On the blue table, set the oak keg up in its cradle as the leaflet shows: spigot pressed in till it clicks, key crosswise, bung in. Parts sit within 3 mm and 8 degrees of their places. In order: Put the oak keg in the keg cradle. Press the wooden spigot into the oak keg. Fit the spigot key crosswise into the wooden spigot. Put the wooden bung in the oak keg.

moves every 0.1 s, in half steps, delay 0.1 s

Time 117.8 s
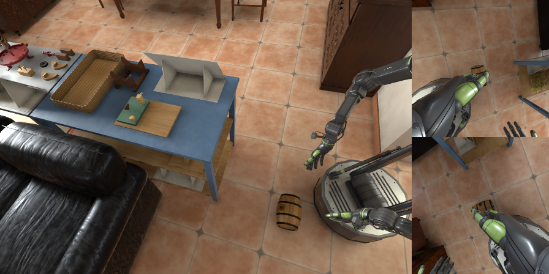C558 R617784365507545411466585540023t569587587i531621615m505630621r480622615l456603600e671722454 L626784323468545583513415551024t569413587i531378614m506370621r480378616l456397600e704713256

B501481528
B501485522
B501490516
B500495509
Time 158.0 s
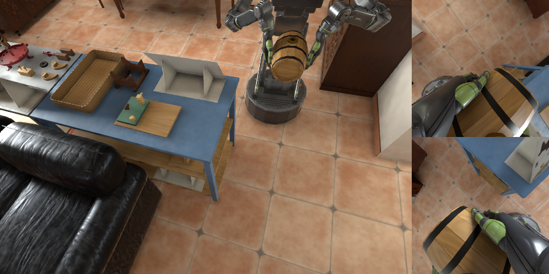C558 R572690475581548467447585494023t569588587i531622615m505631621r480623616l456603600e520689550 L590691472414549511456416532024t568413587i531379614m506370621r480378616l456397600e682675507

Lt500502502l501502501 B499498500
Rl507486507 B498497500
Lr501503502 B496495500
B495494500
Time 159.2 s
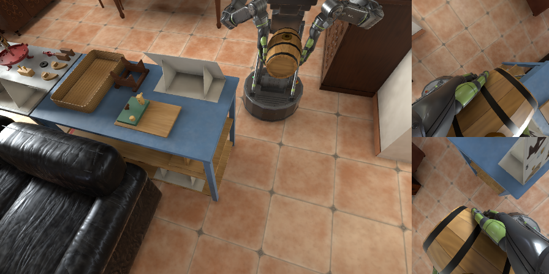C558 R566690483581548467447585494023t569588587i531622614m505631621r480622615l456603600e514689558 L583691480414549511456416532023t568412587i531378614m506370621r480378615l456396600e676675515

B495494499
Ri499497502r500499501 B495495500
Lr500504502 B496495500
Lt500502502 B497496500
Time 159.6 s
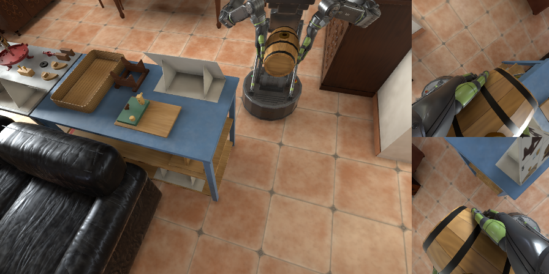C558 R564690486581548467447585494023t569588587i531622614m505631621r480622615l456603600e512689561 L582691482414549512456416532023t568412586i531378614m506370621r480378615l456396600e674675518

Li497519507
Lr501503503
Rr500499501 B500499500
Lt500502502 B499498500
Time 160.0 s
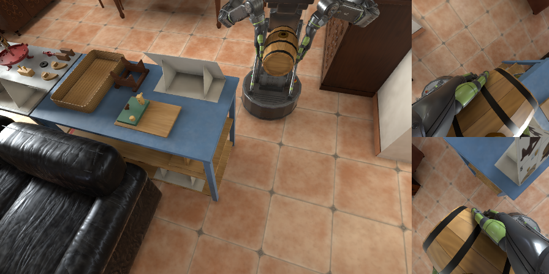C558 R564690486581548467447585494023t569588587i531622614m505631621r480622615l456603600e511689562 L581691483414549512456416532023t568412587i531379614m506370621r481377616l456397600e673675518

Lr500504502l501503501 B497497500
B496496500
Ri500496502 B496495499
Rt500498502 Lr500503501 B495494499
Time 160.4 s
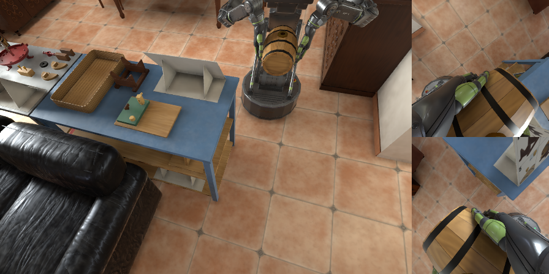C558 R563690488581548467447585494023t569588587i531622614m505631621r480622616l456603600e510689564 L580690485414549512456416532023t568412587i531379614m506370621r480378616l456397600e672675520

Li496518508 B495494500
Lt499501502 B494493500
B494492500
Rt500499502r500500501 B494492500
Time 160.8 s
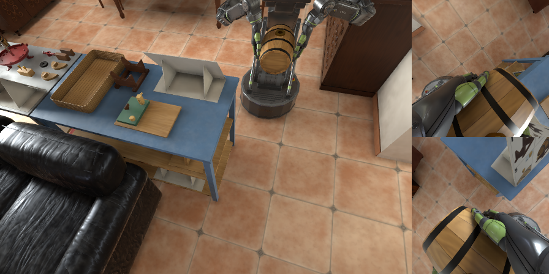C558 R560690491581548466447585494023t569587587i531621614m505631621r480622616l456603600e508689567 L577691488414549512456416532023t568412586i531378615m506370621r480378616l456397600e670675523

Ri499497503 Lt499501502l500502502 B494493499
Rl505486507 Lr500503502 B493493499
Rt501498501r500499500 B494493500
Rt499499501 Lt499501502 B495493500
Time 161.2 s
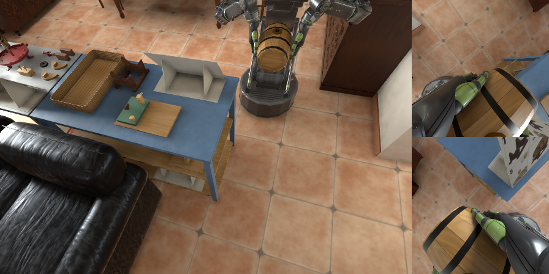C558 R557690495581548466447585494023t569588587i531622615m505631621r480623616l456604600e505689571 L575690492414549512456416532023t568412586i531378614m506370621r480377616l456396600e667675527

Rt501498501i500496502 B495494499
Rt500498502i500496501r500499500l506484506 Li496519508l501503501 B496495500
Rt501498502 Lr500504502 B497496500
hold
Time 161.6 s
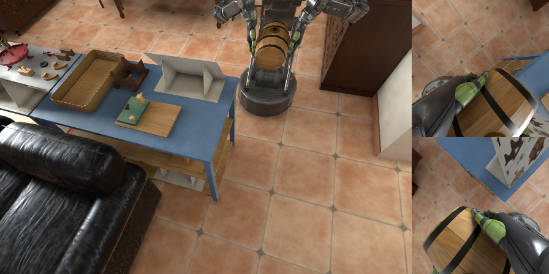C558 R555690497581548466447585494023t568588587i531622615m505631621r480622616l456603600e503689573 L573691494414549512456416532023t568412586i531378614m506370621r480377616l456396600e665675529

Lt499502502l501503501 B499499500
Rl506485506 Lr500504501
Rt501498501 Lt500502502 B499499500
Lt499501503 B498498500
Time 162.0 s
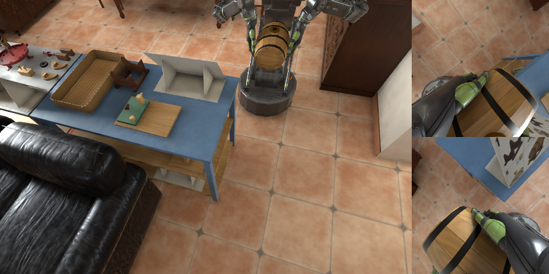C558 R555690498581548466447585495023t569588587i531621614m505631621r480622616l456603600e503689573 L573691494414549512457416532023t568412586i531378614m506370621r480378615l456397600e665675529

Lt498500502 B497496500
Rt500498502 Lt498501502i496519507l501503502 B496495499
Lr500503502 B495495499
Lt499501502 B495494500
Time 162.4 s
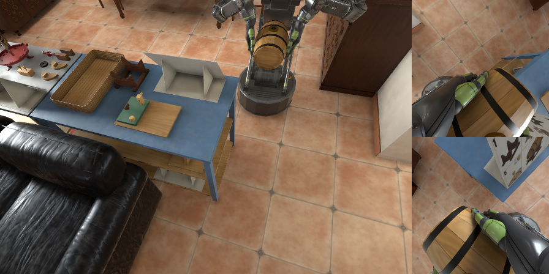C558 R554690500581548466447585495023t569588587i531621614m505631621r480622616l456603600e502689576 L571691497414549512457416532023t567412586i531379614m506370621r480378615l456397600e663675531

Rl506486506 B495493500
Lt499501502r501503502 B494492500
B493492499
Ri500497502 B494492499
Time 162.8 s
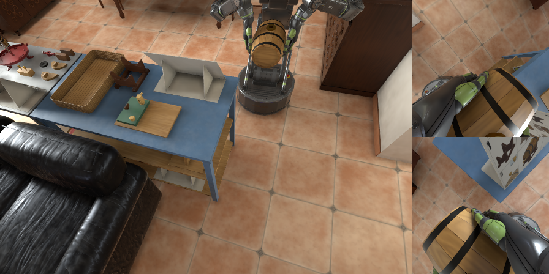C558 R551690503581548466447585495023t569587587i531621614m505631621r480622616l456603600e499689579 L568691500414549512457416532022t567411587i531379614m506370621r480378616l456397600e661675535

Li497518508l501502502 B494493500
B494493500
B494493500
B495494500
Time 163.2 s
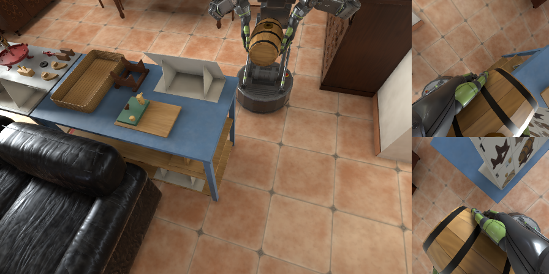C558 R548690507581548466447585495024t569587587i531622615m505631621r480622616l456603600e496689583 L566691503414549512457416532023t567411586i531378614m506370621r480378616l456396600e658675538

Rt501499501 B496495499
B497496499
Ri500497501 Lt499501502 B497497500
Rt501498501 Lr500503502l500503501
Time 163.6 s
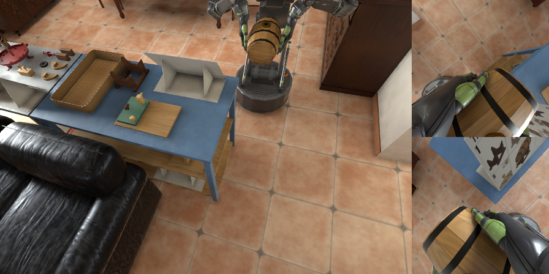C558 R547690509581548466447585495023t569588587i531622615m505631621r480622615l456603600e495689585 L564691506414549512457416532023t567411586i531378614m506370621r480378616l456396600e657675540

hold
Rr501500501 B499499500
Rt500498501 Ll501503501 B498497500
B497495500
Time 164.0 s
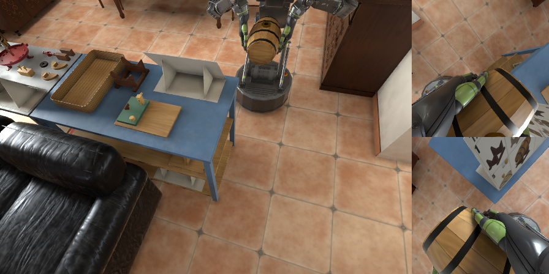C558 R547690509581548466447585495024t569587587i531622614m505631621r481623616l456603600e495689585 L564691506414549512457416532022t567411586i531378614m506370621r480377616l456396600e656675541

Ri500497502r500499500 Li496519508 B496494499
Rt500499502l507486506 Lr501504502 B494494499
B494493500
Rr499500500 B494493500
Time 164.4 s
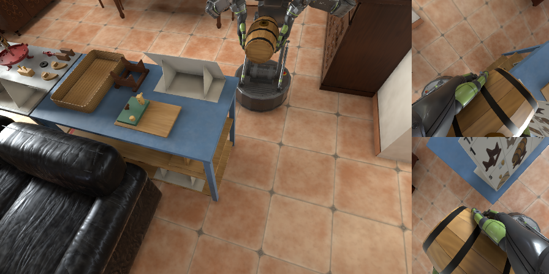C558 R544690513581548466447585495024t569587587i531622614m505631621r481623616l456604600e492689589 L561690509414549512457416533023t567411586i531378614m506370621r480378616l456397600e654675544

Lr500504502l501503502 B494493500
B495493499
B496495500
Rl506485507 B497496500
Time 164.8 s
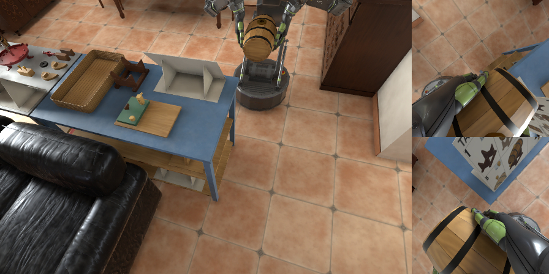C558 R542690516581548466447585495024t569587587i531622614m505631621r480623616l456604600e490689592 L559690512414549513457416533022t567411587i531378615m506370621r480378616l456397600e652675546

Lt500501501 B498498500
Li496519507
B500499500
Rr501499500 B500497500
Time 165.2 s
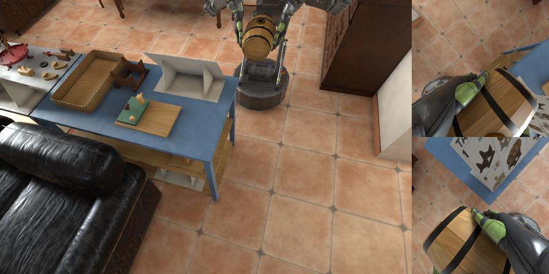C558 R542690516581548466447585495023t569588587i531622614m505631621r480623616l456604600e490689592 L559691513414549513457416533022t567411586i531378614m506370621r480378616l456397600e651675547

B500495500
Ri499497502 B500494499
B500493499
Ri499496502r500499501l506484506 B500492500
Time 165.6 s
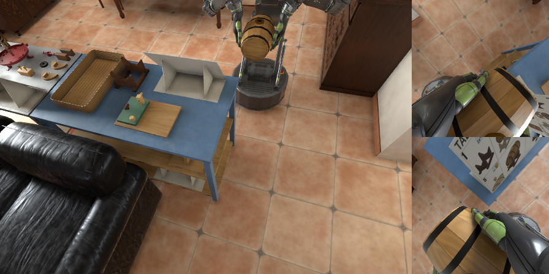C558 R539690517581548466447585495024t569588587i531622615m505631621r480623615l456604600e487689593 L556691514414549513457416533022t567411586i531378614m506370621r480378616l456397600e649675548

B500491500
B500490500
Li497519508 B500490500
Rt499499501 Ll500503502 B500490500
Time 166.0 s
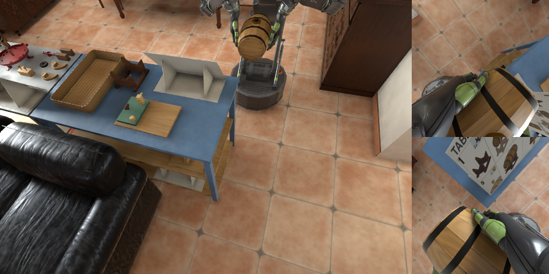C558 R535690518581548466447585495023t569587587i531621615m505631621r480622616l456603600e483689594 L552691515414549513457416533022t567411586i531379614m506370621r480378616l456397600e645675549

Lt499500502r501503501 B500490499
B500491499
Li496519508 B500492500
Lr500503502 B500492500
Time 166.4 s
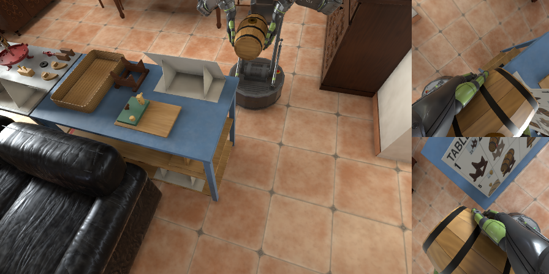C558 R530690519581548466447585495024t568587587i531621615m505631621r480622616l456603600e479689595 L548691516414549513457416533022t567411587i531378614m506370621r480378615l456397600e641675550

Rt499500501r500499500l506484507 Lt498501501l501503501 B500493500
Lt499501502 B500495500
Ri499497501 Lt498501502 B500497500
Rl506484507 Lt500502502
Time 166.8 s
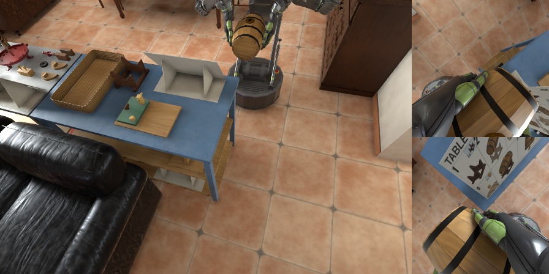C558 R528690520581548466447585495023t568588587i531622614m505631621r480622615l456604600e477689596 L545691517414549513457416533021t566410587i531378614m506370621r480378616l456397600e638675550

B500499500
Ri500497502r500499501 B500498500
Rt500499502 Lt502503502 B500497500
Lt503504502l501503502 B500496499
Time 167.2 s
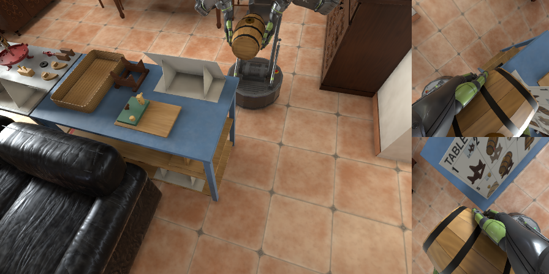C558 R528690520581548466447585495023t568588587i531622614m505631621r480622616l456604600e476689596 L545691517414549513457416533022t566411587i531378614m506370621r480378616l456397600e638675551

B500494499
Rt500499501i500497502 Lt503504502 B500492500
Lt503504502 B500492500
Lt503504502 B500491500
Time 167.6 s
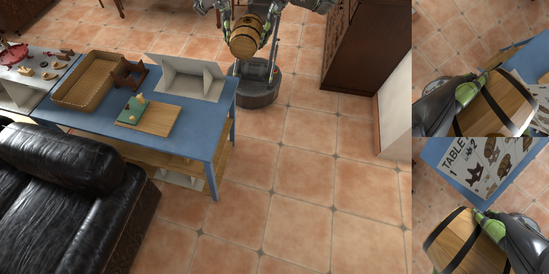C558 R524690521581548465447585495023t568588587i531622615m505631621r480622616l456604600e473689597 L542691518414549513457416533023t567412587i531379615m506370621r480378616l456397600e634675551

Rt501498501 Lt503504502i496518508 B500490500
Rl507484506 B500490500
B500490499
B500490499
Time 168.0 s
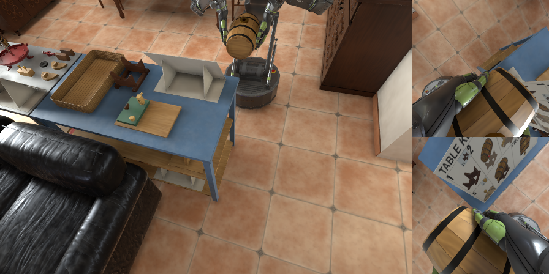C558 R520690522580548465447585495023t568588587i531622615m505631621r480622616l456603600e469689599 L537691519414549513457416533023t568412586i531379615m506370621r480378616l456397600e630675553

B500491500
B500492500
Lt502503502 B500493500
Li495518507r499503501 B500494500
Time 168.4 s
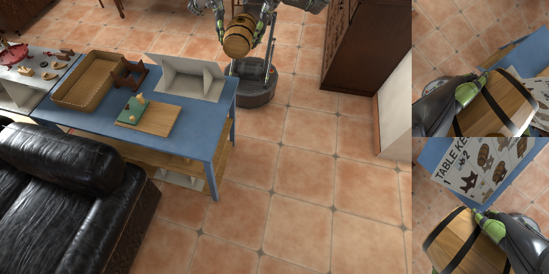C558 R516690523580548465447585495023t568588587i531622615m505631621r480622616l456603600e465689600 L533691520414549513457416533023t568412586i531379615m506370621r481378616l456397600e626675553

B500495500
Ri500497501 Lt501502502 B500496499
hold
Rl506485507
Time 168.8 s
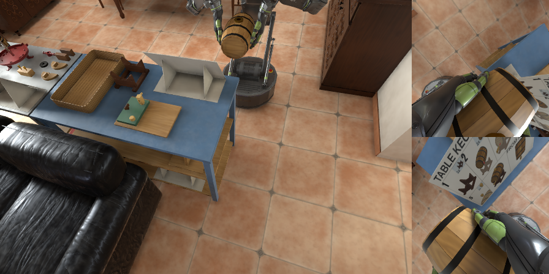C558 R514690524580548465447585495023t569588587i531621614m505631621r480622616l456603600e463689600 L531691520414549513457416533023t568412587i531379615m506370621r480378616l456397600e625675554

Lr500502502l500502501 B500499501
B500497500
B500496500
Lt501502502i495517507 B500495500
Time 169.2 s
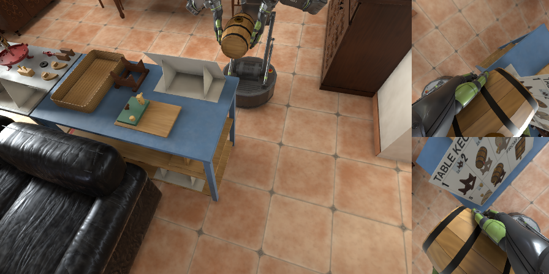C558 R514690524580548465447585495023t568588586i531622614m505631621r480622616l456604600e463689600 L531691520414549513457416533023t568412587i531378615m506370621r480377616l456396600e624675554

B500493500
Rl506484506 B500492499
Ll501503501 B500492499
Ri499497502 B500491500
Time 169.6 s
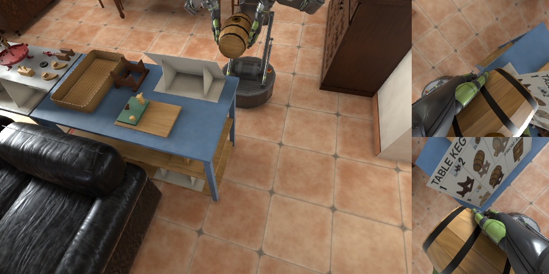C558 R510690525580548465447585495023t568588587i531622614m505631621r480622616l456603600e459689601 L527691521414549513457416533023t568412587i531378614m506370621r480377616l456396600e621675555

Rt501498502r499499500 B500490500
Lr501503501 B500490500
Rl506485506 Li496518508 B500490500
Lt501503502 B500490500
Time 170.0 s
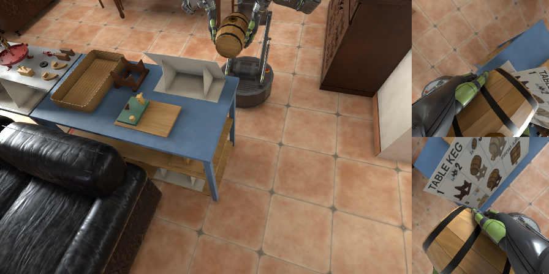C558 R506690526580548465447585495023t569588587i531622615m505631621r479622616l456603600e455689603 L523691523414549513457416533023t568412587i531378614m506370621r480378616l456397600e616675556

Rr501500501 Lr501503501 B500490499
Ll500503502 B500491499
Li496518507 B500491500
B500492500
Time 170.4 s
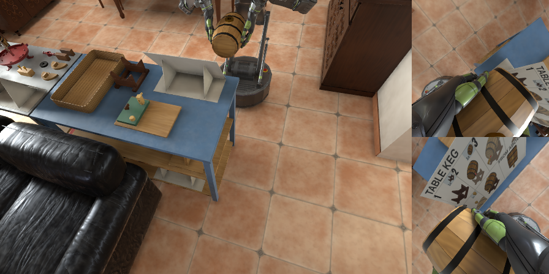C558 R502690528580548465447585495023t569588587i531622615m505631621r480622616l456603600e451689604 L519691524414549513457416533023t568412586i531378615m506370621r480378615l456396600e612675557

Rr500500499 Lt502503503l501503502 B500493500
Lr500503502 B500494500
Rl506486506 B499495500
B499496499
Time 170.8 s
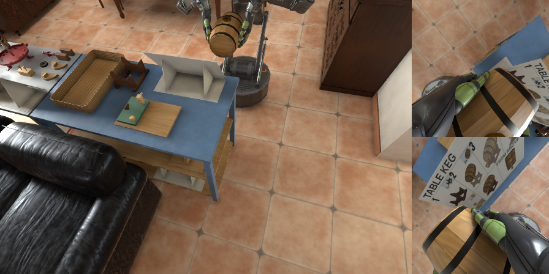C558 R499690528580548465447585495023t569588587i531622615m505631621r480623615l456603600e448689605 L516691525414549513457416533023t569412587i531379614m506370621r480378615l456397600e609675558

hold
Lt500503502
Rr500500501 B500499500
Lt501503503 B501498500
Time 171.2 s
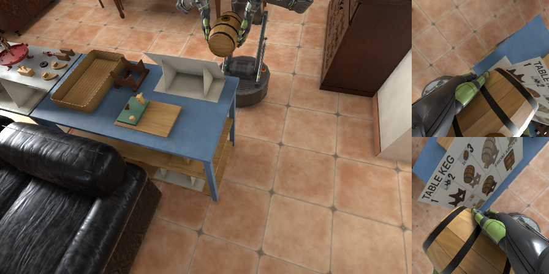C558 R498690529580548465447585495023t569588587i531622615m505631621r480623615l456603600e448689605 L516691525414549514457416533023t568412587i531379614m506370621r480378616l456397600e609675558

Ri500498502 B501496500
B500494500
Ri500497501 Lt500503503i496517507 B499493500
B500492500
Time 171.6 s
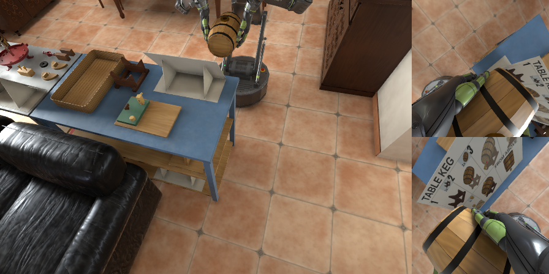C558 R496690529580548465447585495024t569588587i531622615m505631621r480623616l456604600e445689606 L513691525414549514457416533023t569412587i531379615m506370621r480378616l456397600e606675559

Rl506485507 B500491500
Rt500499501 Lt501504503r501503502 B500491500
B500490499
Rr500499500 Li496516507 B500490499
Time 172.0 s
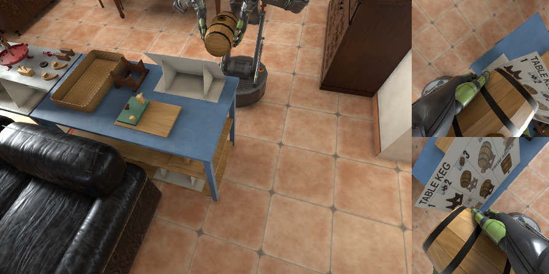C558 R492690531580548465447585496023t568588586i531622614m505631621r480623616l456604600e441689607 L509690527414549514457416533024t568413587i531379615m506370621r480378616l456397600e602675560

Rt501498502 B500490500
Ri500497502 Lr500503502 B500491500
B500491500
Rt501497502 B500492500
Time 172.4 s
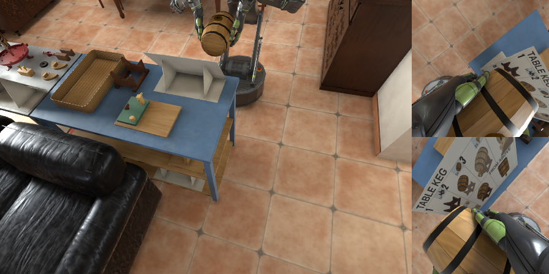C558 R488690532580548465447585496023t569588587i531622614m505631621r480623615l456604600e437689608 L505690528414549514457416533024t568413587i531379615m506370621r480378616l456397600e598675561

Rl506484507 B500493500
B500495499
Rr500498500l506483506 B500496500
Ll500503501
